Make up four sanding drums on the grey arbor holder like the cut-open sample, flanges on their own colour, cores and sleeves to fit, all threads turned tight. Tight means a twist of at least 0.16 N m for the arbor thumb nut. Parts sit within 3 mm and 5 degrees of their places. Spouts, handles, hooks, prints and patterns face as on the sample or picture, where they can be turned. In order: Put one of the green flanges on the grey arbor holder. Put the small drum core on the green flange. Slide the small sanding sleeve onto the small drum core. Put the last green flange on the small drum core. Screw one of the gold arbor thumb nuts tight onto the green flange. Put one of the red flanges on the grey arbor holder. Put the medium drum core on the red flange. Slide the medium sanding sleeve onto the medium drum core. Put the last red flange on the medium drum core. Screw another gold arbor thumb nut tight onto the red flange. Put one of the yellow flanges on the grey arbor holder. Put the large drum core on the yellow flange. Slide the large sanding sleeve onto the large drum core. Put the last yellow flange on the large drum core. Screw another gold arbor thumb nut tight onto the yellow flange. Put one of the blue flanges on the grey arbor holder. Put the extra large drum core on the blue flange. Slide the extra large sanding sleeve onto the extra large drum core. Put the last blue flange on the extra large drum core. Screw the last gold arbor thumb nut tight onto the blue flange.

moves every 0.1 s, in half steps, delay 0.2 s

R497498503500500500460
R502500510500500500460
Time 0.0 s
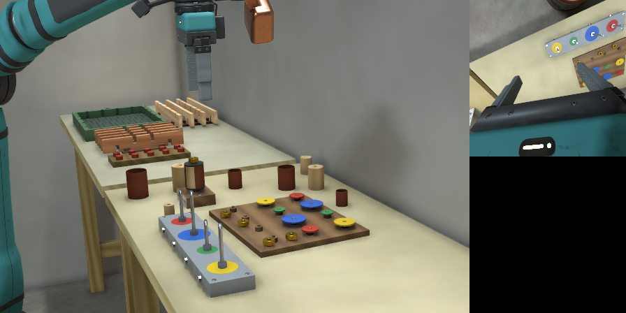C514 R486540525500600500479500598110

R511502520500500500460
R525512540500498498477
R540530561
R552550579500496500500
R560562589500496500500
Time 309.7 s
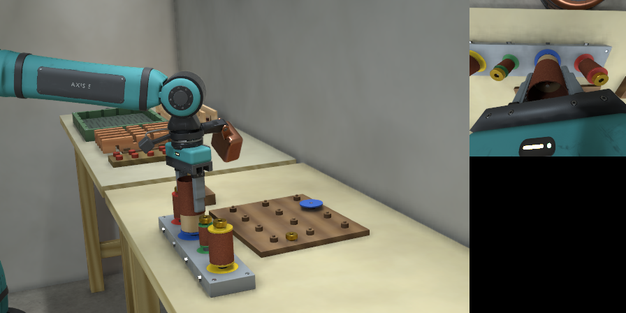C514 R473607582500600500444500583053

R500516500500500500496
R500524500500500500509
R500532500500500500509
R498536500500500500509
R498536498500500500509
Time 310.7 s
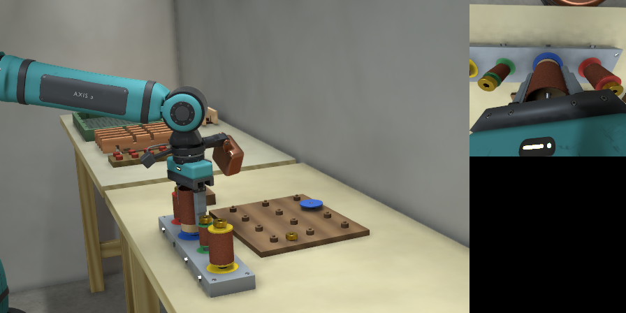C514 R474615581500600500444500583053

R498506500500500500509
R498502500500500500509
R498502500500500500509
R498500500500500500509
R498500500500500500509
R498500500500500500509
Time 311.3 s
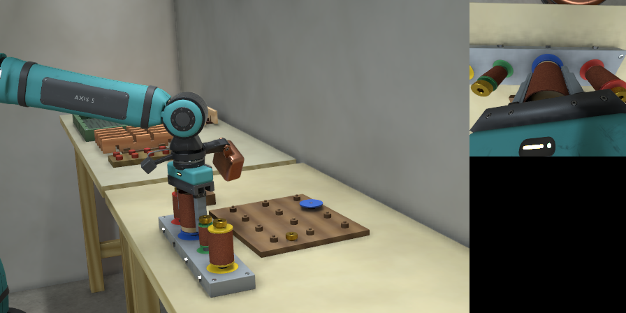C514 R474617582500600500444500583053

R498500500500500500509
R498500500500500500509
R498500500500500500509
R498500500500500500509
R498500500500500500509
R498500500500500500514
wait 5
R498480498500498500500
R498460498500494500500
R498426498500490500500
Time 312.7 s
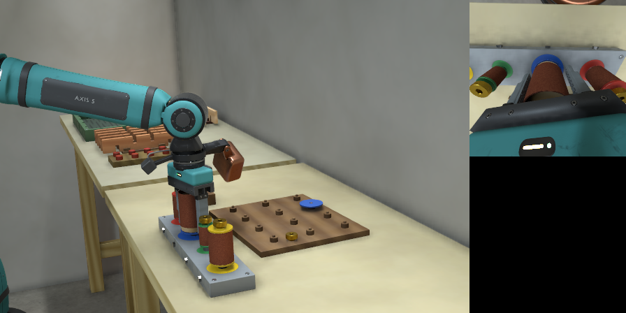C514 R474617582500600500444500583067

R498402500500488500500
R505392505500486498500
R515400511500486500500
R541430530500486500500
R570464548500486500500
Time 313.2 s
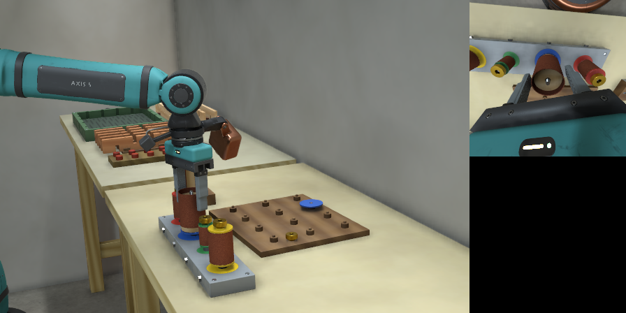C514 R474601582500600500438500578067

R594496566500484500500
R606516575500484500500
R612526580500482500500
R612532580500482500500
R612536580500482500500
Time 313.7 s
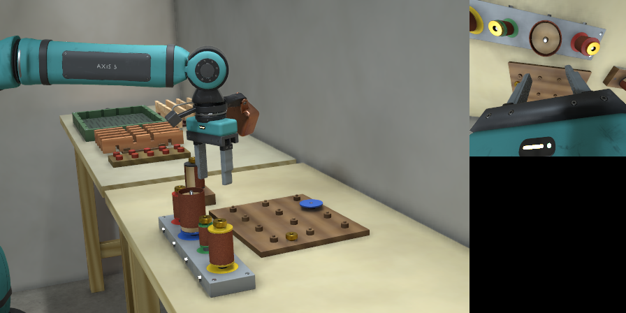C514 R490596593500600500430500571067

R612540580502484500500
R610542581502484500500
R611542578502484498500
R609544579502482498500
R606546575500482498500
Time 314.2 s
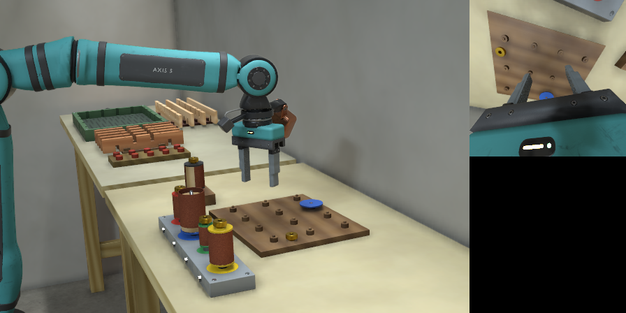C514 R514605610499600500421500562067

R599548571500484500500
R587546561500486500500
R563540546502488500500
R541532528
R519520514502494498500
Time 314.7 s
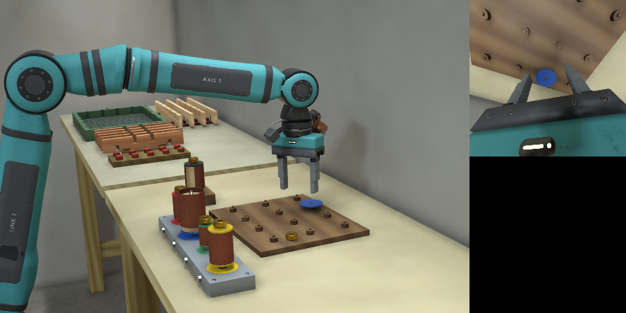C514 R535614624500600499415500552067

hold
hold
R498498500500500500500
hold
hold
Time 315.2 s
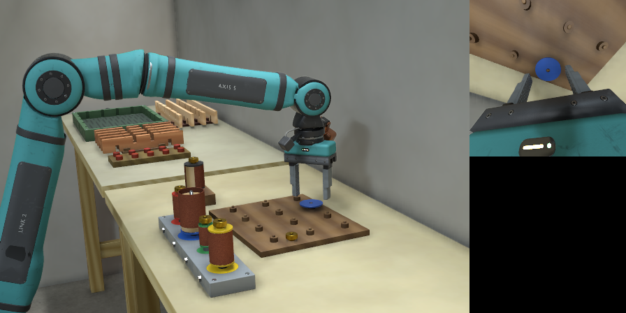C514 R539618627500600500413500549067

R498506500
R496516501
R496522501
R498522500
R498514498
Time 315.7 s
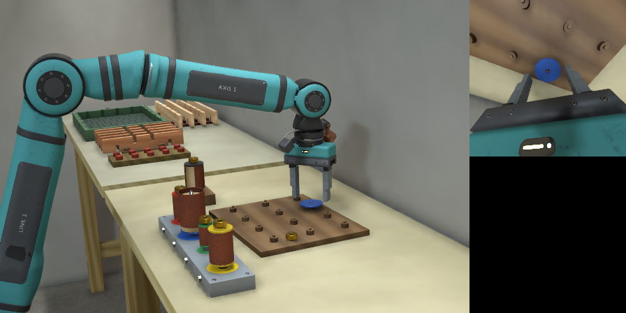C514 R539621627500600500413500549067

hold
R498500498
R498498500500500500460
R498498500500500500460
R498498500500500500460
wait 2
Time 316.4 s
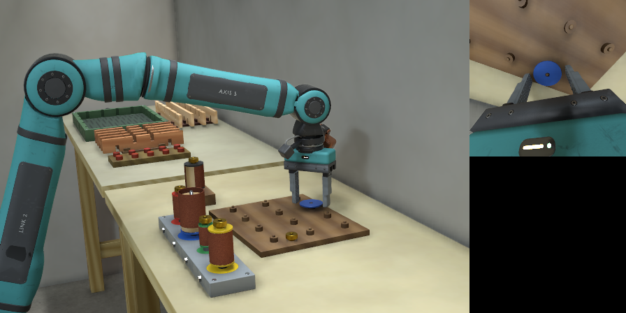C514 R538623627500600500413500549067

R500498500500500500460
R500498498500500500490
R500498498500500500490
R498498498500500500490
hold
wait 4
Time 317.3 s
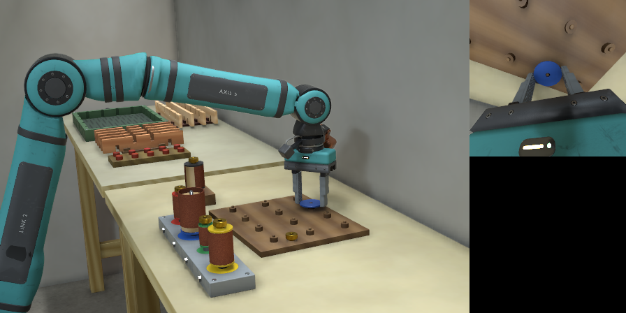C514 R538623627500600500413500549053

hold
R496480499500496500500
R490462494500490500500
R466440477500484498500
R440428458500476500500
R413426439500472500500
R399430430500470500500
R389438424500470500500
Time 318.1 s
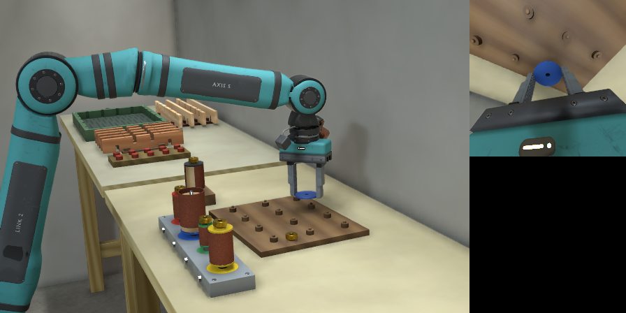C514 R533614623500600500408500540053

R385444421500468500500
R384448419500468500500
R382450419498468502500
R382454419498468502500
R382456419498468500500
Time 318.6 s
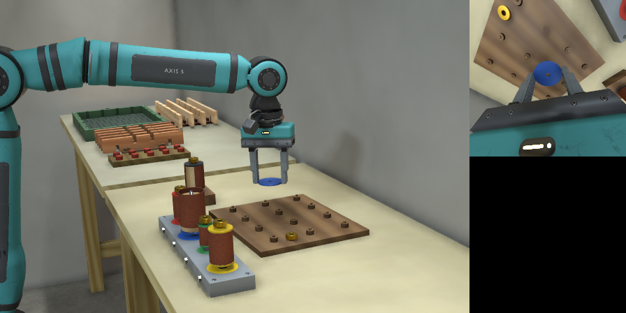C514 R510602607501600501402501519053

R382460417498468500500
R382464417498468500500
R387476422498470502500
R399488430500474502500
R425506449500480502500
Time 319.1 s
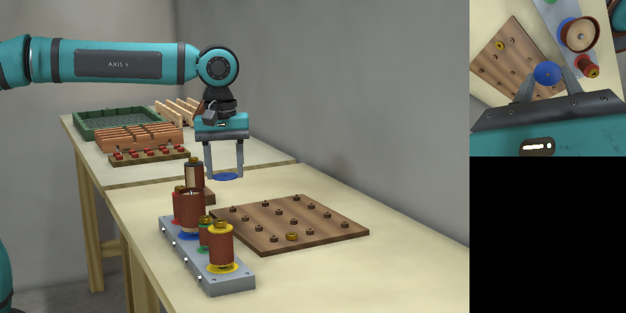C514 R486594590501600500400501495053

R452516465500484500500
R476516483498490500500
hold
hold
hold
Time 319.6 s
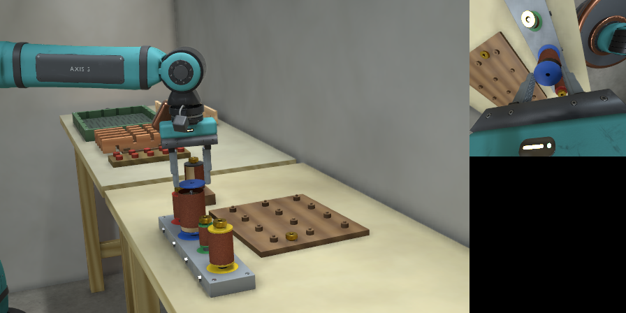C514 R474595581500600500402500482053

R498504500
R498512500
R498518500
R498520500
R498520500
